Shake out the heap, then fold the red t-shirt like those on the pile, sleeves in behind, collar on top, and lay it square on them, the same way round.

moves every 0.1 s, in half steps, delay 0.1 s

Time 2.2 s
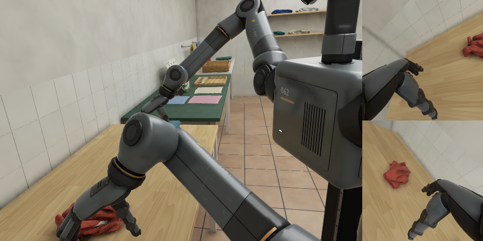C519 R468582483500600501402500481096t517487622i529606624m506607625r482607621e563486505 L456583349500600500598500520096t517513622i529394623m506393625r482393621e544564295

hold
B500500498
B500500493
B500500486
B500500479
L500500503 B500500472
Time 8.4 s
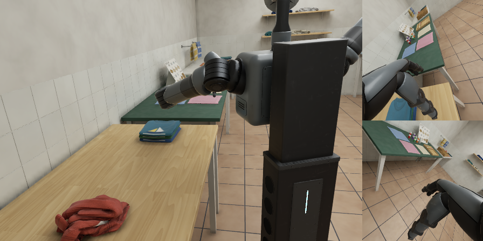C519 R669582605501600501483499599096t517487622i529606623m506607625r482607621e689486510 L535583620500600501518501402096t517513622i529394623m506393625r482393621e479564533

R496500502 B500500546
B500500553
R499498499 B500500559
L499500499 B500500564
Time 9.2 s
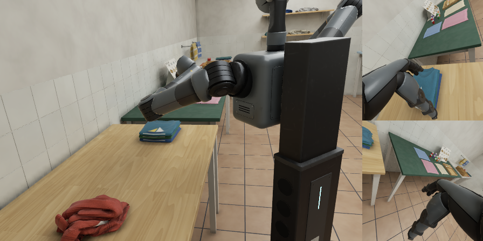C519 R621582626500600500451500587096t517487622i529606623m506607625r482607621e672486543 L490583594500600500550500413096t517513622i529394623m506393625r482393621e466564493

B500500582
R500500500 B500500584
L499500499 B500500584
B500500582
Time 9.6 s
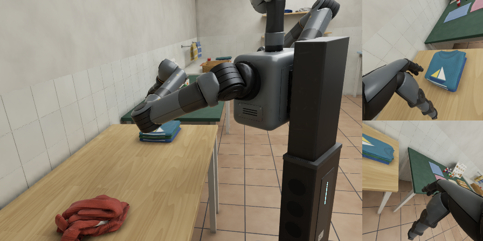C519 R579582630500600501429500570096t517487622i529606623m506607625r482607621e648486565 L462583563500600500572500430096t517513622i529394623m506393625r482393621e467564456

B500500581
B500500578
B500500575
B500500570
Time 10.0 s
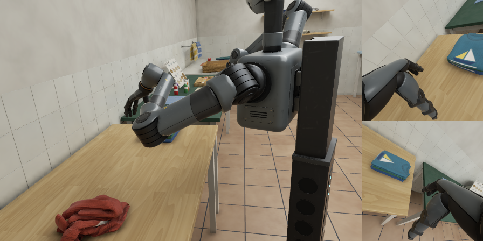C519 R547582624500600501416500554096t517487622i529606623m506607625r482607621e631486575 L446583535500600500585500447096t517513622i529394623m506393625r482393621e473564435

L501500501 B500500564
B500500557
B500500552
B500500544
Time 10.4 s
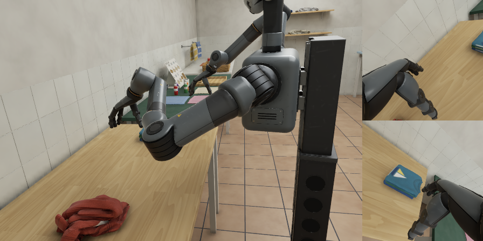C519 R519582614500600501407500536096t517487622i529606623m506607625r482607621e611485582 L438583506500600500594500465096t517513622i529394623m506393625r482393621e483565413

B500500536
R501500501 L501500501 B500500528
B500500520
R503500503 L502498504 B500500511
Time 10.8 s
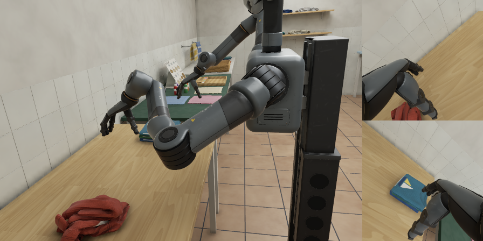C519 R504582605500600501403500525096t517487622i529606623m506607625r482607621e599486584 L435583489500600500597500476096t517513622i529394623m506393625r482393621e491565402

hold
hold
hold
hold
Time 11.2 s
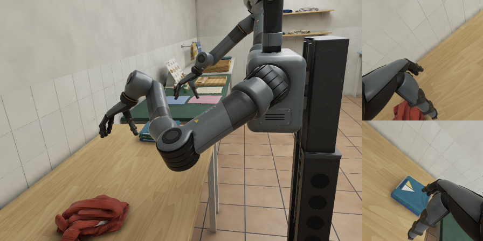C519 R502582604500600501403500523096t517487622i529606623m506607625r482607621e597486584 L435583486500600500597500478096t517513622i529394623m506393625r482393621e493565400

hold
L493500478500506503500t500496501i500504501m500504500r500505500
L487502454500514503500t500491502i499509501m500510500r501510500
L480504429499520504500t500490501i499511501m500512500r501512500
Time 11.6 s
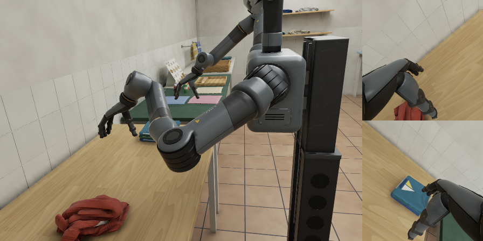C519 R502582604500600501403500523096t517487622i529606623m506607625r482607621e598486584 L434583483499600500597501474096t517510623i529397624m506395625r482396621e494564399

L477506415500524506500t500488500i499512500m500512500r501512500
L474508409499526507500t500489500i499512500m500512500r501512500
L475510414499528507500t500488500i499511500m500512500r501512500
L474510421499528507500t500487500i499512500m500512500r501512500
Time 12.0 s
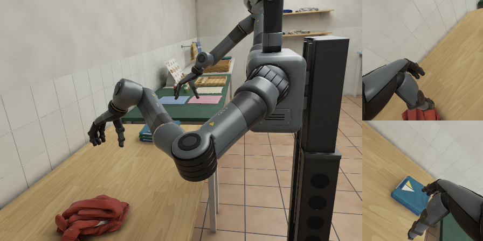C519 R502582603500600501403500523096t517487622i529606623m506607625r482607621e598486584 L429585465494600500590505457067t517496624i527413625m506411625r484412621e502562384

L474512424499526507500t500495500i500502500m500501500r500505500
L475514426499526507500t501484498i499507499m500503499r500504500
L475516429499526507500t500498500i500503500m500504500r500502500
L475516435499526507500t499499500m500505500
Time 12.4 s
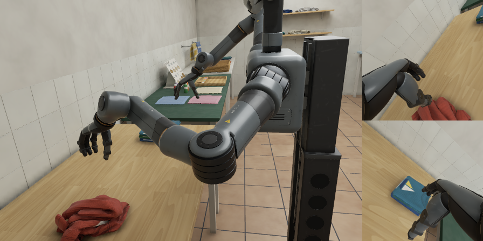C519 R502582604500600501403500523096t517487622i529606623m506607625r482607621e598486584 L423587449489599501579510439046t518482623i526421624m506418624r484420621e511558373

L475516441499528507500t500496500i500504500m500502500
L477516447498528506500t500501500i500499500m500501500r500501500
L477518450498526506500i500499500
L477520453498526509500
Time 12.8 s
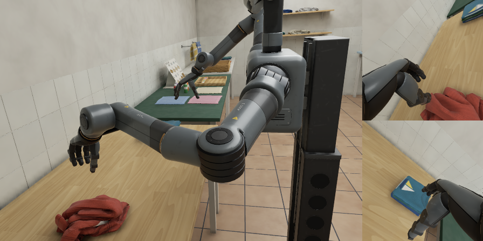C519 R502582604500600501403500523096t517487622i529606623m506607625r482607621e598486584 L418591437484599503564512424042t517481623i526424625m506422624r485422621e515555370

L479520457496526510500
L481522461495526509500
L478524464495526509500
L477526466494526510500
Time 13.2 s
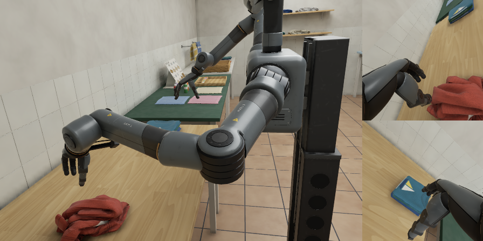C519 R502582604500600501403500523096t517487622i529606623m506607625r482607621e598486584 L413595428479598504547514413045t517484623i526423625m506422624r485422621e515556370

L478528467494526510500
L478530470495526512500
L477532474495526512500
L479532479495524509500
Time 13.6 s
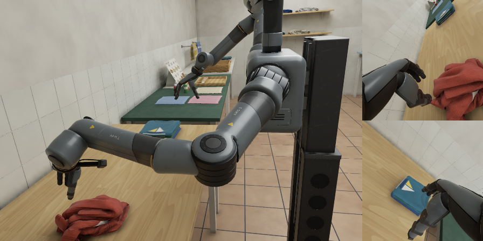C519 R502582604500600501403500523096t517487622i529606623m506607625r482607621e598486584 L408602421472596506528514405045t517484623i526423625m506422624r485422621e512559373

L482528484495522509500
L485524490496518507500
L490518494496512504500
L496508496497506503500
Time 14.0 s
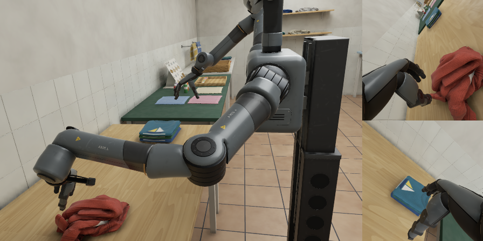C519 R502582604500600501403500523096t517487622i529606623m506607625r482607621e597486584 L404607418467594508513513402045t517484623i526423625m506422624r485422621e507562379

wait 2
L500500500
hold
R499500499
R493500496499498504500
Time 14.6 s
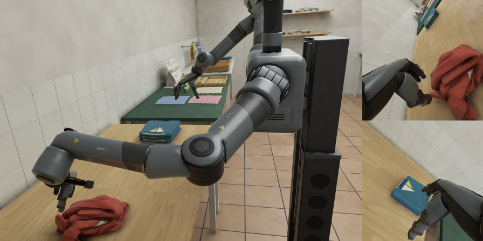C519 R502582604500600501403500523096t517487622i529606623m506607625r482607621e597486584 L403608418466594507511512401045t517484623i526423625m506422624r485422621e507563380

R486500495499498507500
R478502494496496510500
R470502489496496513500
R461502484495494517500
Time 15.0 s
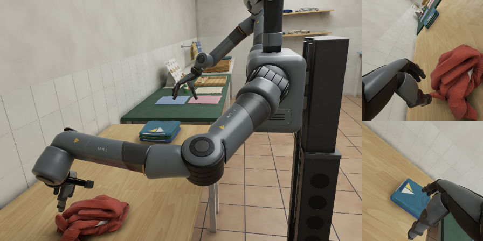C519 R499582603495600499402496522096t517487622i529606623m506607625r482607621e598488587 L403608418466594507511512401045t517484623i526423625m506422624r485422621e507563380

R455502481495494520500
R448502478496494523500
R445500472496494526500
R437500465494492527500
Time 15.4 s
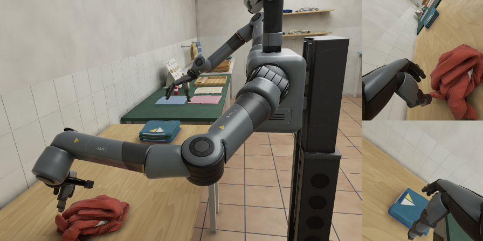C519 R488583599481598496403482518096t517487622i529606623m506607625r482607621e598497594 L403608418466594507511512401045t517484623i526423625m506422624r485422621e507563380

R431498457494492527500
R426498450493494529500
R424496443494496527500
R423494434494496527500e459588534
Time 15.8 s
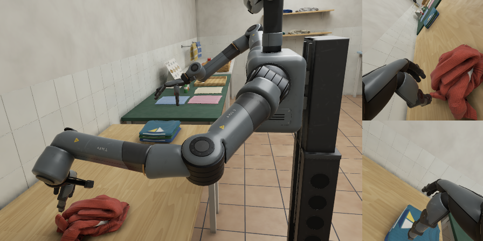C519 R473582590462592490408463514096t517487622i529606623m506607625r482607621e594511603 L403608418466594507511512401045t517484623i526423625m506422624r485422621e507563380

R422494425496496526500e441586525
R419490417494498524500
R423490412493502520500
R427490408491504516500
